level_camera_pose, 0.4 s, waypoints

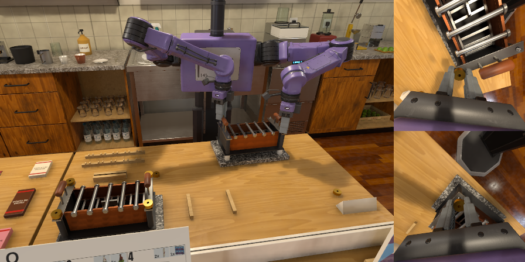R 102 476 973, 0 100 0, 49 0 87, 23. L 349 494 892, 1 100 0, 41 0 91, 25. Base. Camera 636, 0 49 87, 100 0 0
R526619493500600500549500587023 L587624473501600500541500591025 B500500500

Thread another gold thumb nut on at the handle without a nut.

R525624493500600500549500587000 L587624473500600500541500591000
